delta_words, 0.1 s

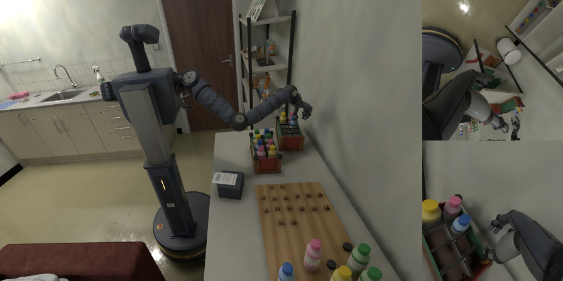R 444 594 1048, 0 100 0, 93 0 36, 40, tips 15 19 124, 24 74 125, 7 74 125, -10 40 66, -21 39 60. L -252 602 1565, 94 -7 -33, -4 -99 10, 96, tips 15 12 123, 21 -106 124, 4 -106 125, -13 -107 122, -28 -104 102. Base. Camera 1572, -7 54 84, 99 13 0

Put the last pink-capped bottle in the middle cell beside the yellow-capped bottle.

R near 3 tipaway 0 close 1t500500500i500500500m500500500r500500499l500500500 L up 2 near 3 tipaway 0 B468500494
